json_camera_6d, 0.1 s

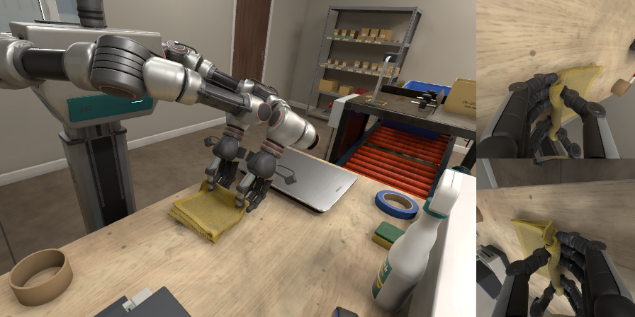R -69 80 708, -34 94 -2, 48 19 86, 6, tips 0 -12 145, 23 9 145, 0 12 147, -23 8 146. L 12 117 654, -48 88 7, -49 -19 -85, 9, tips 0 13 145, 23 -6 146, 0 -14 147, -23 -8 147. Camera 445, 8 -88 -46
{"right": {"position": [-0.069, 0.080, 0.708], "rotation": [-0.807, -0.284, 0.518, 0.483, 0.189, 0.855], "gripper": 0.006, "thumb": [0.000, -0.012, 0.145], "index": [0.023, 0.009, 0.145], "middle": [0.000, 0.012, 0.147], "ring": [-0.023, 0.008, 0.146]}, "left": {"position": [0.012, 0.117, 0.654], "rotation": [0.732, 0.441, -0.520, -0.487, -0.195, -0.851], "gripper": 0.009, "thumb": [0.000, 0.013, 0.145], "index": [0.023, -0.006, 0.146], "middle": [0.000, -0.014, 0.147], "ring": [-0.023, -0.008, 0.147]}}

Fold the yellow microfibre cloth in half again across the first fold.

{"right": {"position": [-0.067, 0.083, 0.714], "rotation": [-0.805, -0.281, 0.522, 0.478, 0.213, 0.852], "gripper": 0.000, "thumb": [0.000, 0.001, 0.139], "index": [0.023, 0.008, 0.145], "middle": [0.000, 0.004, 0.144], "ring": [-0.023, 0.003, 0.144]}, "left": {"position": [0.015, 0.119, 0.658], "rotation": [0.731, 0.439, -0.522, -0.480, -0.214, -0.851], "gripper": 0.000, "thumb": [0.000, 0.009, 0.143], "index": [0.023, -0.007, 0.146], "middle": [0.000, -0.009, 0.145], "ring": [-0.023, -0.006, 0.146]}}
